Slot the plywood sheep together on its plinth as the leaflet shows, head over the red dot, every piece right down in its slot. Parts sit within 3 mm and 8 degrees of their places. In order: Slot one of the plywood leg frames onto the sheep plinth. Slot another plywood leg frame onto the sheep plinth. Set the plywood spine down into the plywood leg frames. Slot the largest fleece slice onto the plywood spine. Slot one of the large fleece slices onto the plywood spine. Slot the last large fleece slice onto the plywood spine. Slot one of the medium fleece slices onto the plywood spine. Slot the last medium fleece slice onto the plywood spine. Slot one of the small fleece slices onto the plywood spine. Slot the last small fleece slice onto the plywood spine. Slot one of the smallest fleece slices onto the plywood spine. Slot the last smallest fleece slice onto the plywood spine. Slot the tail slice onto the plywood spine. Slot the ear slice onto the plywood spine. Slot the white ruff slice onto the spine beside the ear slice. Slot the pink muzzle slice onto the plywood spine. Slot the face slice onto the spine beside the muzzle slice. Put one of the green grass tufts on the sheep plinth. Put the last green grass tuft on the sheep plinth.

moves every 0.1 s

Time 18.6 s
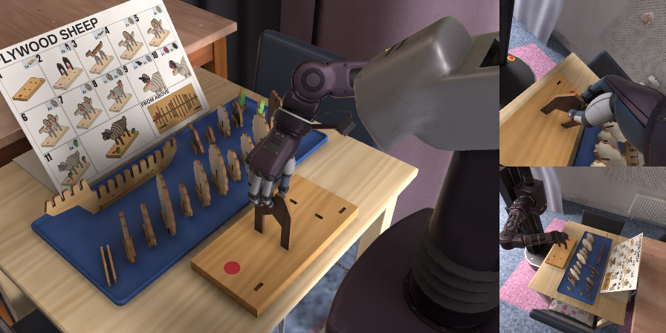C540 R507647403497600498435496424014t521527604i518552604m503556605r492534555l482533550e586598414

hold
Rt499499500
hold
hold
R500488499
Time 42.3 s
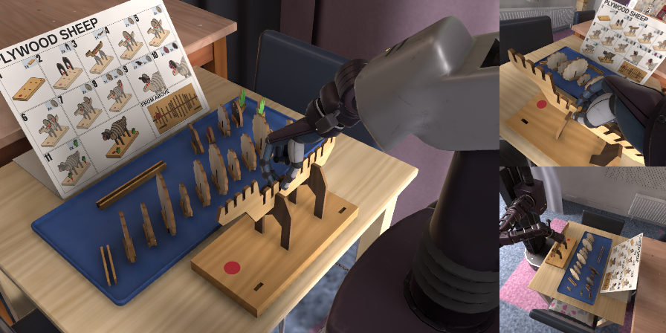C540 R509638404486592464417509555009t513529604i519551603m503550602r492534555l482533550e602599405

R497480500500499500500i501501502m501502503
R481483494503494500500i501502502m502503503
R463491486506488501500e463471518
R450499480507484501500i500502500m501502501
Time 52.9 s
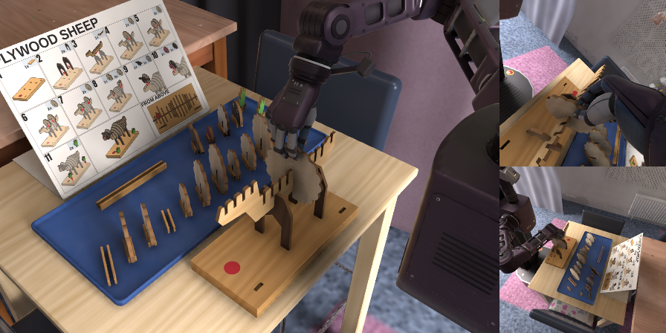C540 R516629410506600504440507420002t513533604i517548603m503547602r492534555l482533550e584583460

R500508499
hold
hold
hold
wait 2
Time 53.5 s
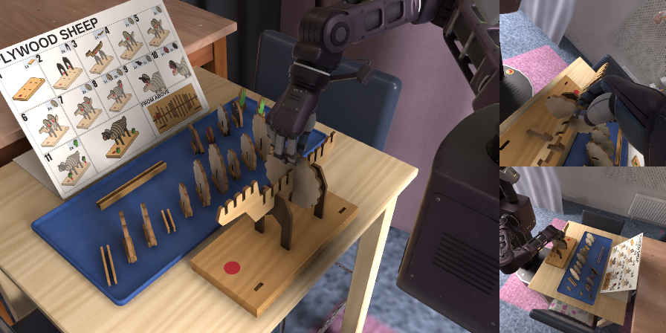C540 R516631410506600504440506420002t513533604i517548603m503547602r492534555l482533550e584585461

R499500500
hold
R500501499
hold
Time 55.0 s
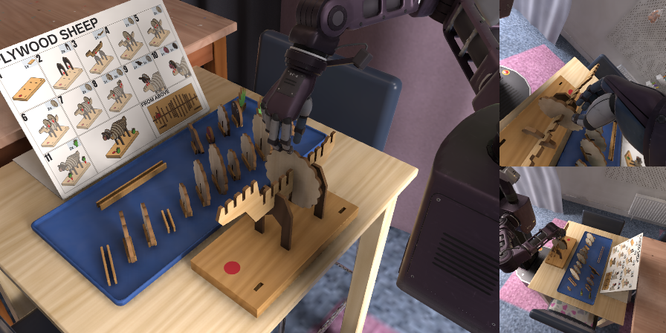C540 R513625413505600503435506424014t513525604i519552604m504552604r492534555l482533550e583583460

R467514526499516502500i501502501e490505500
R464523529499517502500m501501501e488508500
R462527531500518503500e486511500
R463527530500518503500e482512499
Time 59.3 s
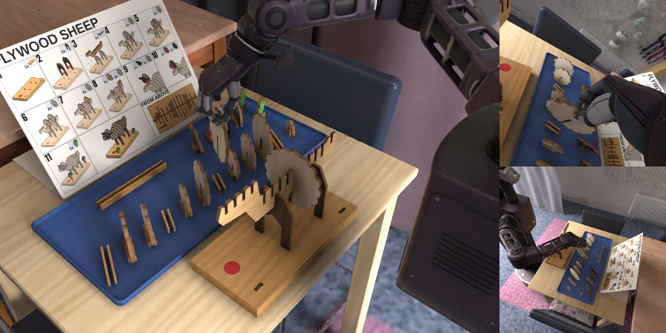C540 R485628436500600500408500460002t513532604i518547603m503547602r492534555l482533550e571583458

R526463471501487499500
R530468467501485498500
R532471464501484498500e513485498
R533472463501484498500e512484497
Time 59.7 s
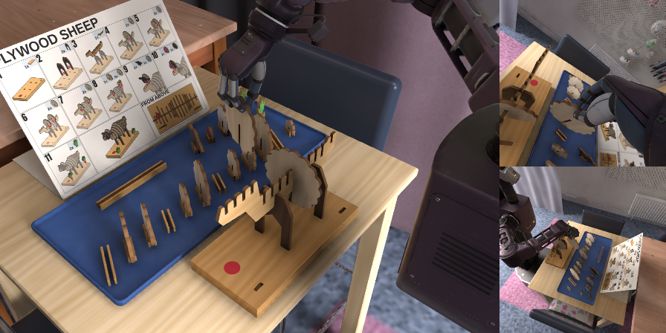C540 R497614423501600503418503443002t513532604i518547603m503547602r492534555l482533550e577577458

R533472463500484498500e510486497
R532474464500484498500e507488497
R530478466501484498500e505489497
R523490474501488498500e503494498
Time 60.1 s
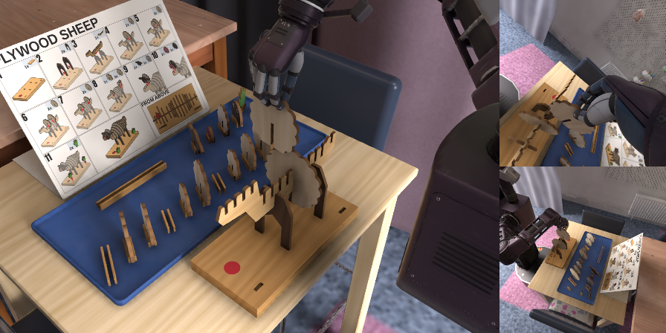C540 R510603409503600505433505426002t513532604i518547603m503547602r492534555l482533550e580571456

R516502481500492499500
R508505490499496499500
hold
hold
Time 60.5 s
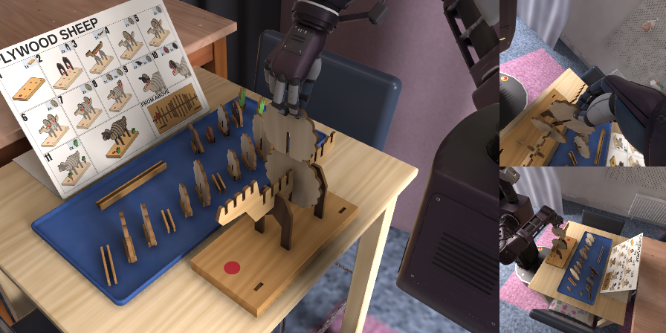C540 R515604404503600505438506421002t513532604i518547603m503547602r492534555l482533550e581571456

hold
R500500499
hold
R500501499
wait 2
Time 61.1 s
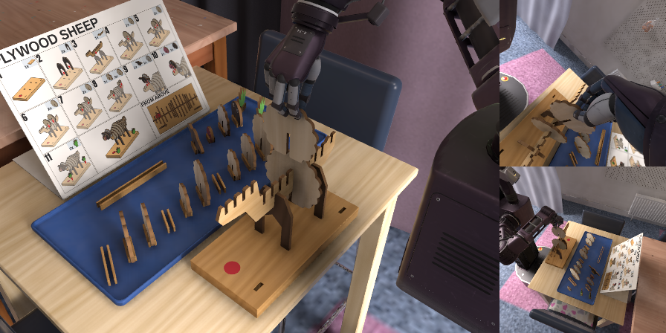C540 R515604404503600504438506421002t513532604i518547603m503547602r492534555l482533550e581572456

hold
R500500499501499502500
R501502499502499503500
R501506499
R501511499
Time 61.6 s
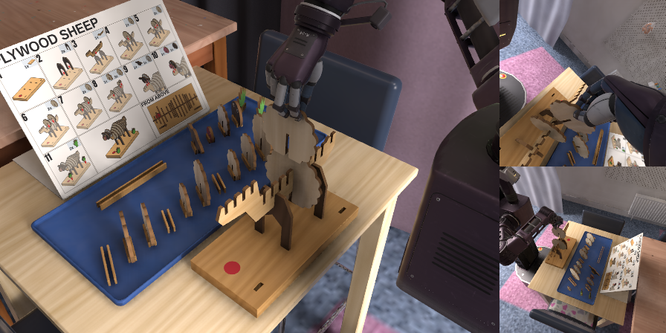C540 R515606405501600506439505421002t513532604i518547603m503547602r492534555l482533550e582573457

R500517499
R500523499
R499525499
R500525499e501509503
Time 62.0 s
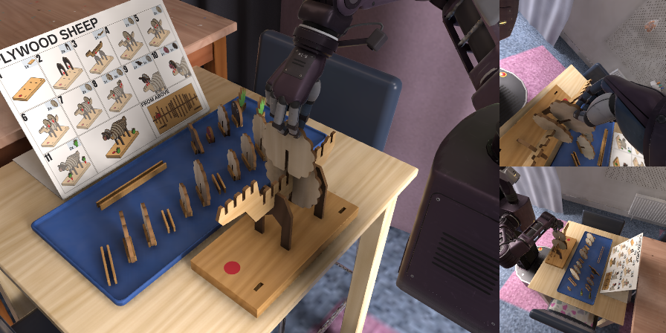C540 R515616405501600506439505421002t513532604i518547603m503547602r492534555l482533550e582577458

R500525498e501509503
R500525498e500510503
R500525499e499511503
R500524499501500499500e497508502
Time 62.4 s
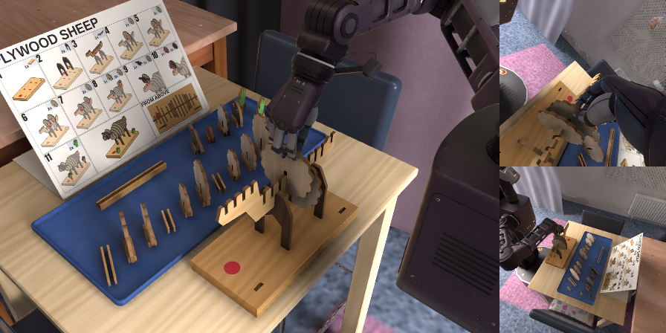C540 R515625405501600506439505421002t513532604i518547603m503547602r492534555l482533550e581580459

R499518498506500495500
R498512497511500491500
R498508497512500491500
R498505498509500493500
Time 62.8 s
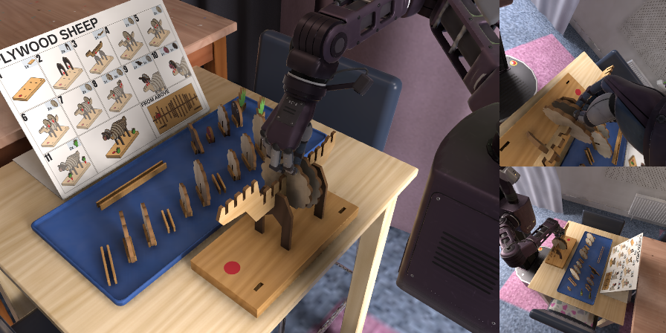C540 R515631404511598518440520422002t513532604i518547603m503546601r492534555l482533550e574578457

R500503499505500496500
hold
hold
hold
Rt499498501i500502500m500503500
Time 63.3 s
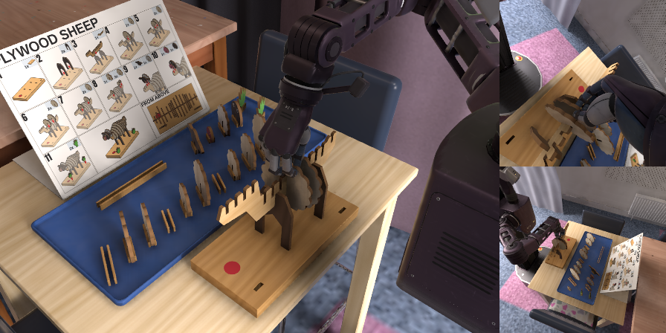C540 R515632405514597522441526423002t513531604i518547603m503546601r492534555l482533550e571577456

Ri499502500m500502500
Rt498498501m501502500
Ri499502500m500502500
Rt500501500i500502500m500502500
Rm500502500
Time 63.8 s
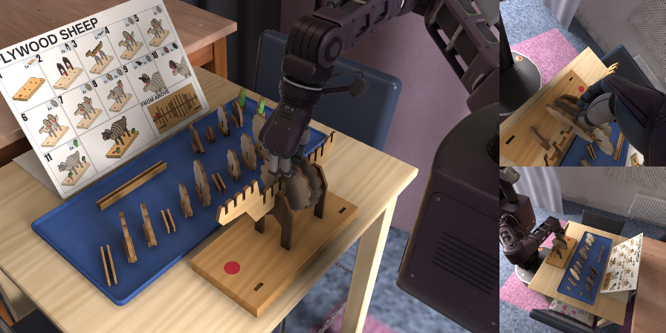C540 R515632405514597522441526423007t511530605i517550603m503549601r492534555l482533550e571577456

Ri501502500m500503500
Ri501502500m500503501
Ri500503501m500504502
Ri500505501m500504501
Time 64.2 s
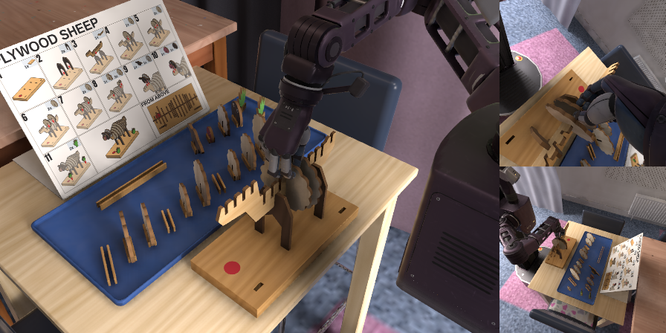C540 R515632405514597522441526423010t512531605i518553604m503553603r492534555l482533550e571577456

Ri500504501m500503501
Rm500502501
Rm500500501
R499493498m500500501
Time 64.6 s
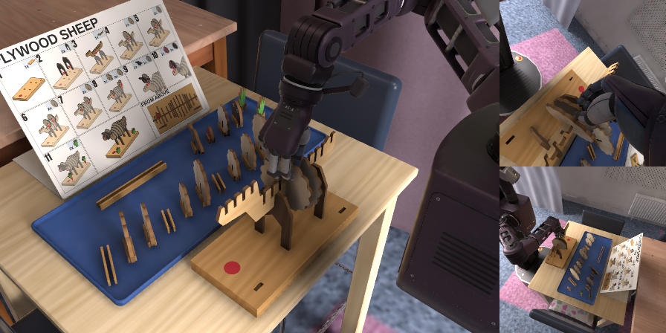C540 R515632405514597522441526423012t512531605i518556604m503556603r492534555l482533550e571577456

R499482497m500500501
R498475503500501501500m500501501
R496474515500504503500m500501501
R495485528500507504500
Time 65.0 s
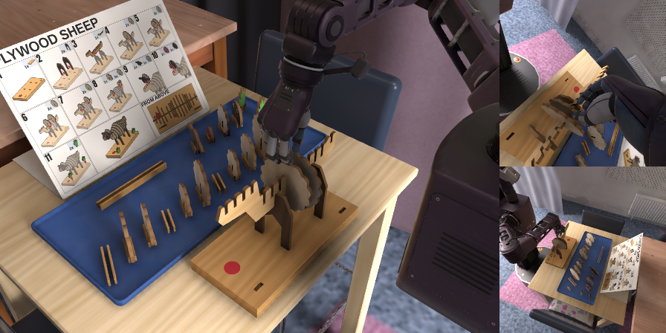C540 R514623407513597521439525425013t512531605i518556604m503556605r492534555l482533550e574574456

R494502540501510506500e525508507
R493516546501511507500e527515509
R493521548501512508500
R493522548501512508500
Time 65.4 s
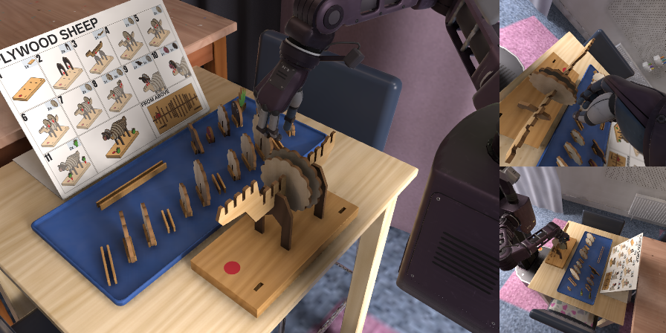C540 R511627425507598520426518435013t512531605i518556604m503556605r492534555l482533550e584580460

R493522548501512508500
R493522547502511508500
R492522548502511508500
R492521547501512508500
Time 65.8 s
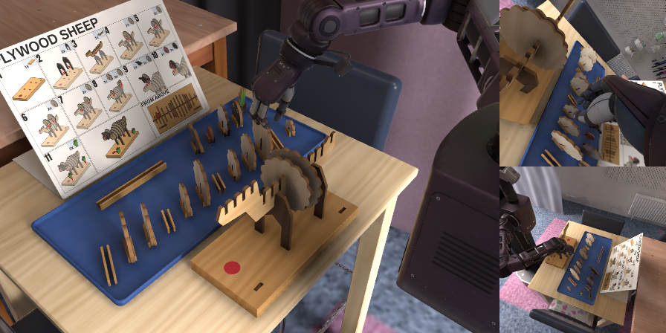C540 R508637446499598521415510449013t512531605i518556604m503556605r492534555l482533550e592588462

R493521546501512508500e510512501
R494519541501510508500
R495514532501508506500
R497509520501505504500
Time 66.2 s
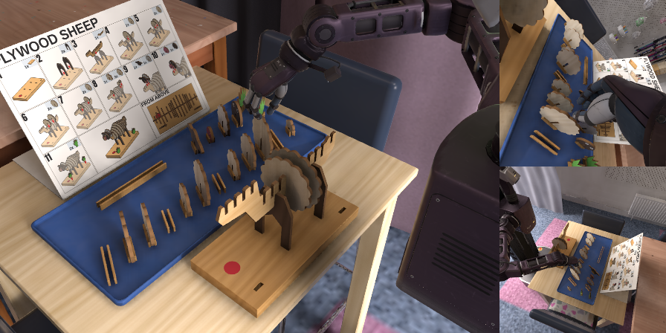C540 R505645463492597522408501462013t512531605i518556604m503556605r492534555l482533550e595593462

R498504508
R499500501
hold
hold
hold
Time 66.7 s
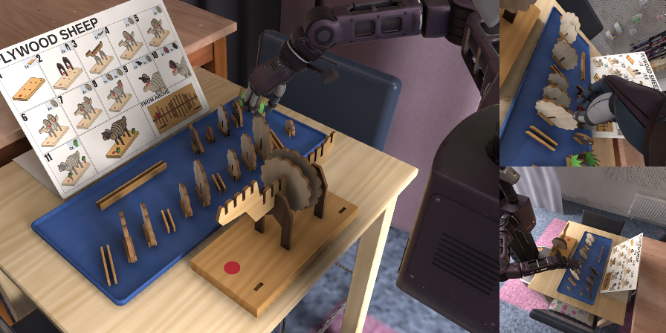C540 R505646466491597522407500463013t512531605i518556604m503556605r492534555l482533550e595594462

hold
hold
R499499498
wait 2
R500499499
hold
R500500499t500493499i502498501m502498500
R501507499500501500500
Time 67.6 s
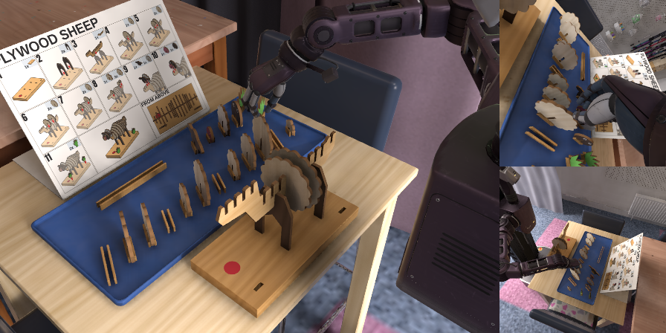C540 R505645466491597522407500463013t512530605i518556605m504556605r492534555l482533550e595594462

R501514500
R501517500
R501516499501500500500
R500509499
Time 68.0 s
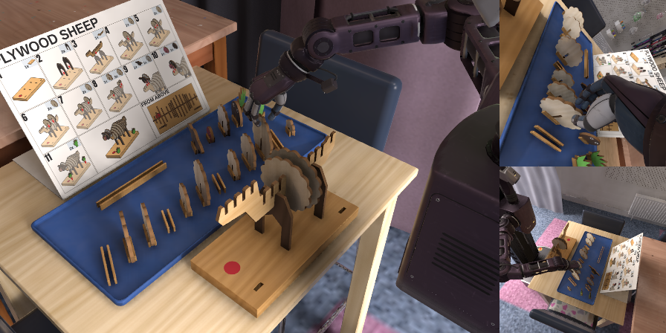C540 R505652466491597523407500464018t512524604i520554605m505555605r492534555l482533550e595597462

hold
hold
hold
Rt500503501i498497500m499496499
Rt500505500i498495499m499495498
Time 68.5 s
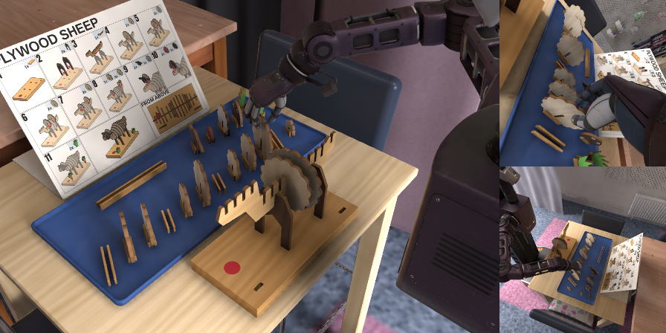C540 R505653466491597523407500464015t512525604i519553605m505553605r492534555l482533550e594597462

Rt500505500
Rt501507499i499495499m499495498
Rt501507499i500495499m499496498
Rt501507499i500495499m499496498
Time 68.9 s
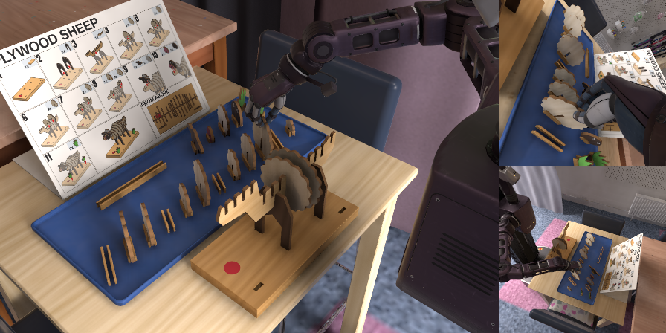C540 R505653466491597523407500464004t513531604i518547604m504548602r492534555l482533550e594597462

Rt501508498i500495498m500496498
Rt501510497m500496498
hold
hold
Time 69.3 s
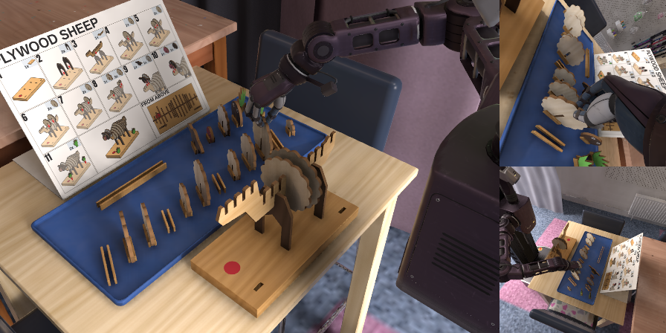C540 R505653466491597523407500464002t513532604i518547604m503547602r492534555l482533550e594597462

R500488498
R500476497
R502465491500498500500
R505459483500495500500e507483498
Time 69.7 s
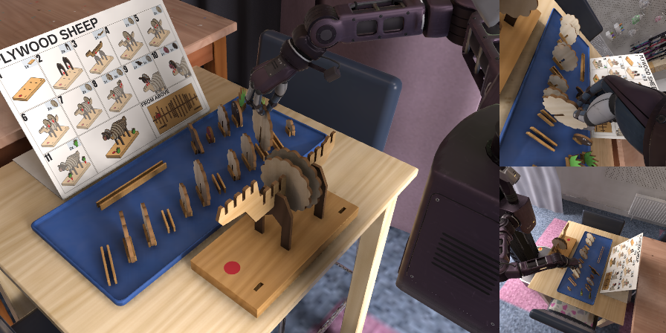C540 R506642464491597523407500462002t513532604i518547604m503547602r492534555l482533550e596594462

R508460471501492499500e508481497
R511465462501489498500
R512469456501487498500
R512470456500487499500
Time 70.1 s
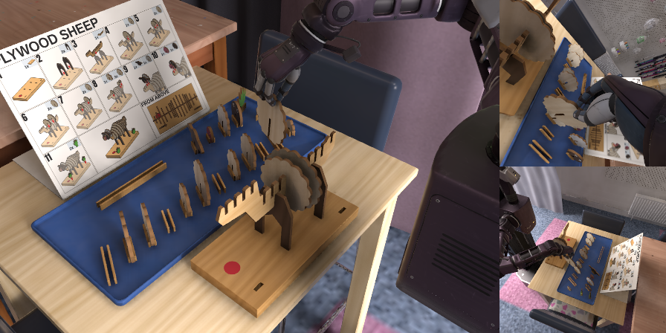C540 R510628448489597523415502448002t513532604i518547604m503547602r492534555l482533550e599587461

R512470455500487499500
R513470455501487498500
R512470455501487498500
R512471455500487498500e495481496
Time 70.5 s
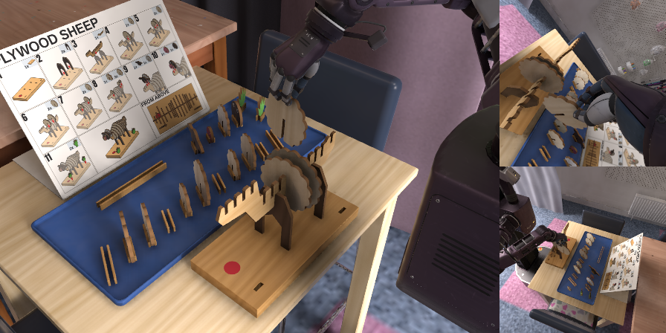C540 R515615430486597522425504434002t513532604i518547604m503547602r492534555l482533550e599582460

R512471456500487498500e493479495
R511472458500488499500e492481495
R509478466500490499500e493486496
R506484475500492499500
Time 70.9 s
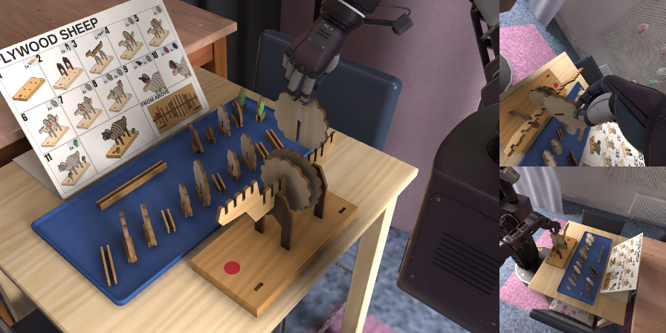C540 R520605415484597521437506423002t513532604i518547604m503547602r492534555l482533550e596574458

R503492486
R500497495
hold
hold
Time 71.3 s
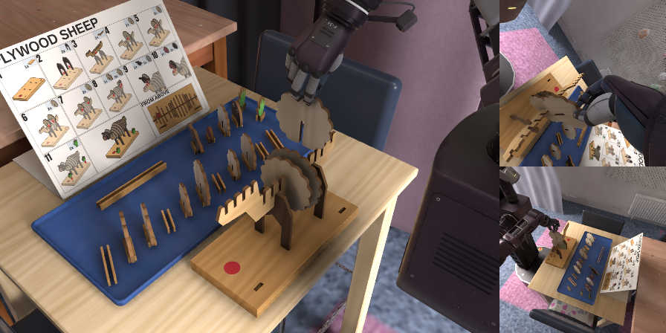C540 R520604413484597520439506421002t513532604i518547604m503547602r492534555l482533550e595572457

hold
hold
R500500499501502499500
R501501500501503499500
R500505499
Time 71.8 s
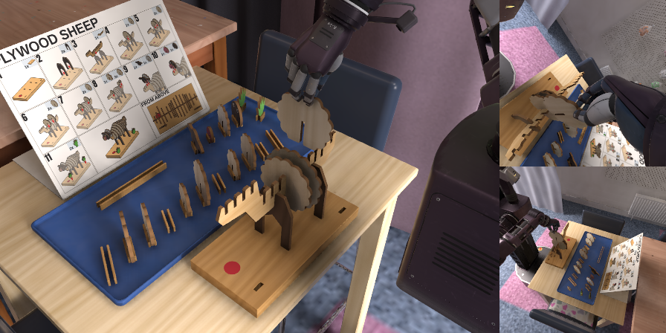C540 R520604413486597521437507423002t513532604i518547604m503547602r492534555l482533550e595572457

R500510499
R500517499
R500522499
R500523499
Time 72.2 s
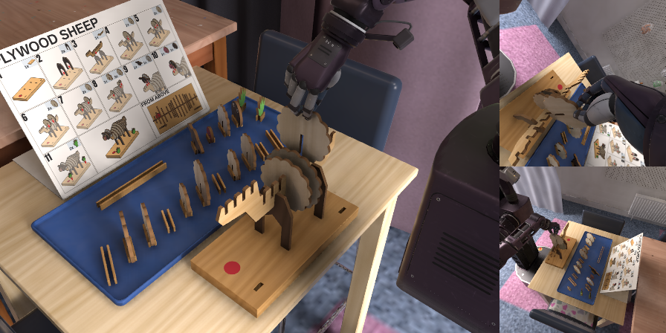C540 R520612413486597521437507423002t513532604i518547604m503547602r492534555l482533550e595575458

R500524499
R499524499e501509503
R499525499e501507502
R500524499
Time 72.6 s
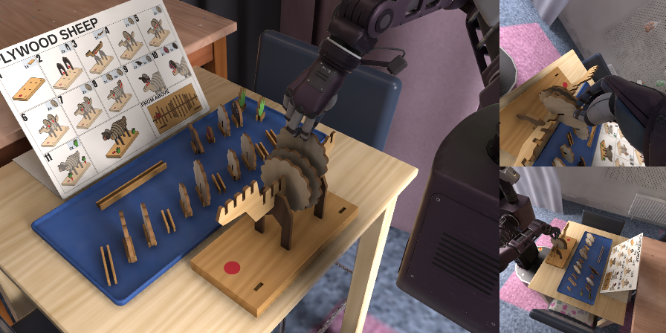C540 R520623413486597521437507423002t513532604i518547604m503547602r492534555l482533550e595579459

R500523499500500501500
R501518500496500504500
R501512500491500507500
R502507501488500510500
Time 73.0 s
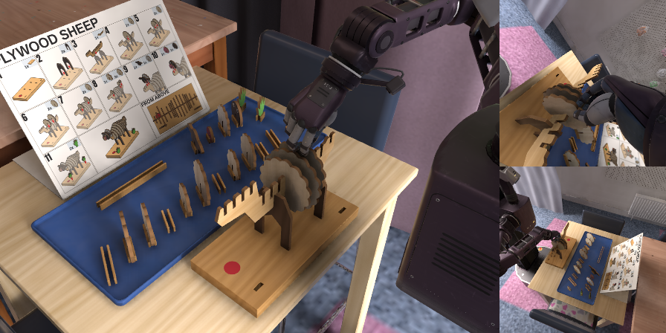C540 R520629413479597513437496423002t513532604i518547604m503547602r492534555l482533550e598585461

R501505501487500512500
R501504501486500512500
R501504501487500511500
R501504500489500509500
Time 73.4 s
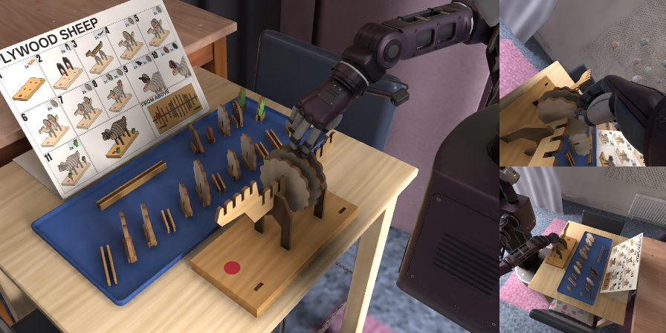C540 R521630413463593495439472426002t512533604i518547604m503548602r492534555l482533550e609594460

R500504500492500507500
hold
hold
Rt502508497
hold
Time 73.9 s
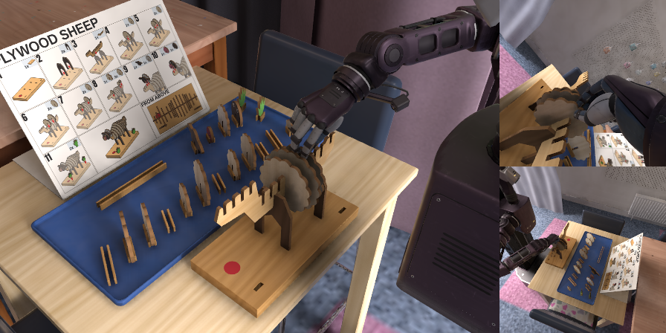C540 R520631413459591490441465427002t513533604i518547604m503549603r492534555l482533550e612597459

hold
hold
Rt503508498m500496498
R500501499
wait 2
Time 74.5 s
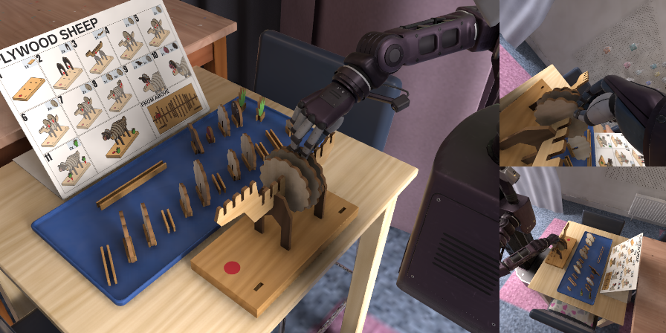C540 R521631414459591490441465427003t513533604i518548604m502549603r492534555l482533550e612597459

R499501499
hold
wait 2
Rt502497500i500502500m500502500
Rt503498499
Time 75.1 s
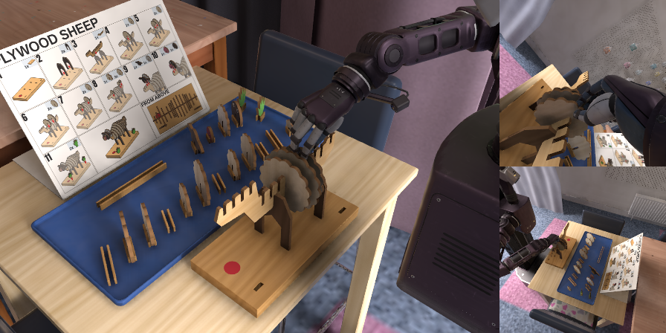C540 R521631414459591490441465427006t514532604i519550605m502550603r492534555l482533550e612597459

Rt504498499i500502500m500502500
Rt503497499m500502500
Rt499494501m500501500
Rt497493501i500499500
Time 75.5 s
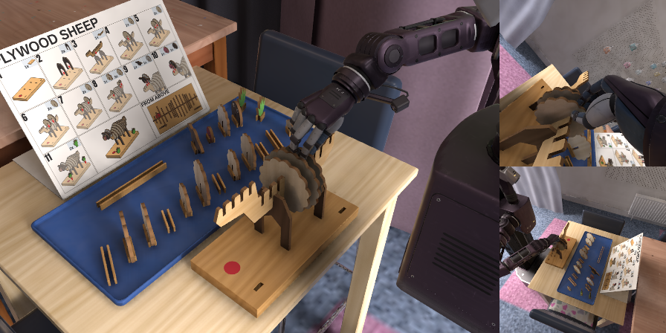C540 R520631414459591490441465427010t516528604i519551605m502552603r492534555l482533550e612597459

Rt496494501
hold
Ri500498499
Ri500497499
Ri500496499
Rm500501500
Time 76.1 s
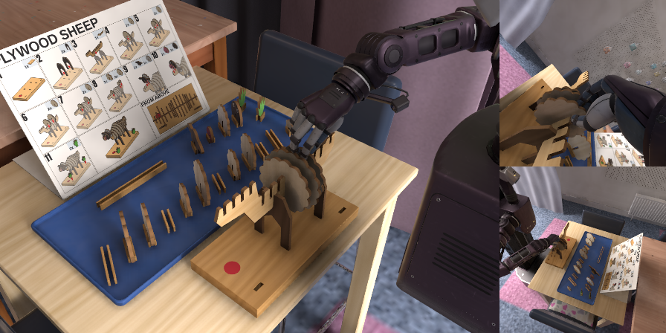C540 R520631414459591490441465428014t513523604i519549604m502551602r492534555l482533550e612597459

Ri499497499
R500493500
R502481500i499499499
R496475498500502499500i500501500
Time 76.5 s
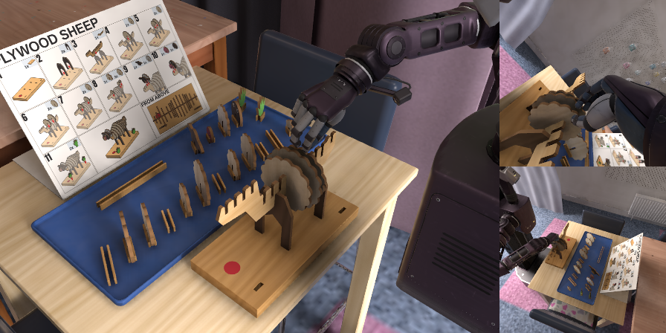C540 R521626414459591490440465428013t513523604i518547603m502552602r492534555l482533550e613596459

R482476494500504497500i500501501e478481504
R465487490500506494500t500499500i500498500e457477507
R453504487500508492500i500498500e443478506
R448516486500509492500e437483502
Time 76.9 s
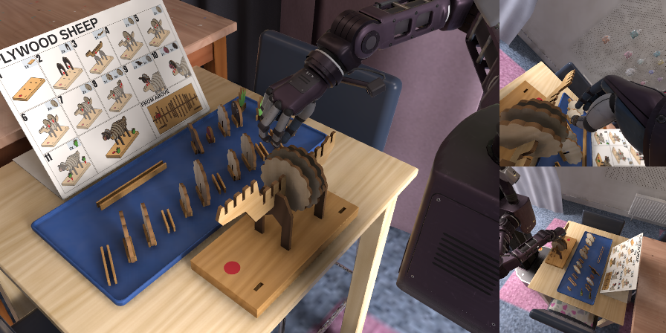C540 R506624410467594493431471434014t513523604i518546604m502552602r492534555l482533550e597588461

R448520486500509492500
R448520486500509492500
R448521486501509492500
R448521486501509492500
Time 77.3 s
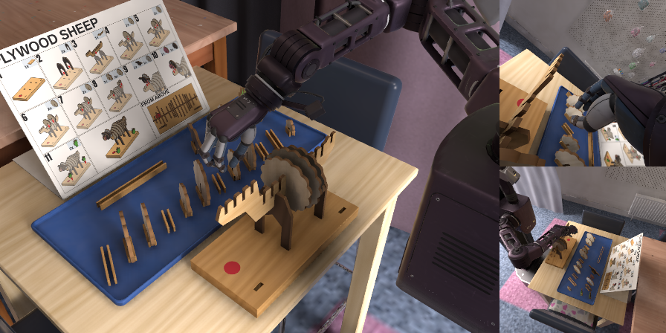C540 R485632405478598497420481443014t513522604i518546604m502552602r492534555l482533550e570585458

R448521486500509492500e443503478
R448521486500509493500e445503473
R447521486501510493500e447506469
R447520486501510492500
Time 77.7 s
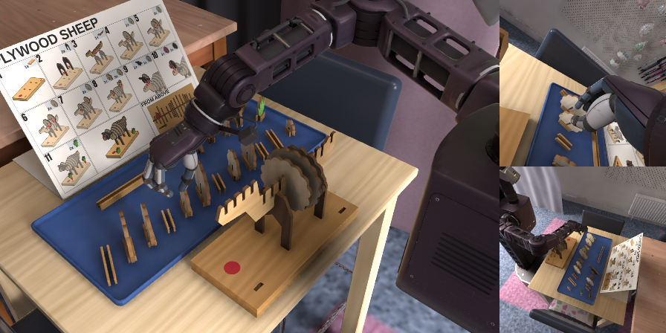C540 R463641399490600499412491454014t513522604i518546604m502552602r492534555l482533550e546586447

R448521486500509492500
R454519487500508493500
R464515490501506495500
R477509493501504497500
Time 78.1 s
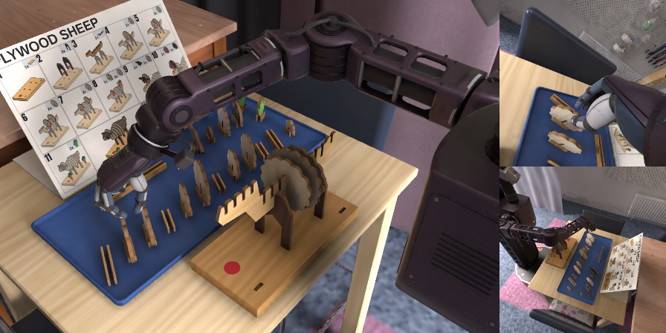C540 R446648395500600500407500463014t513522604i518546604m502552602r492534555l482533550e529593432

R490504497
hold
hold
hold
hold
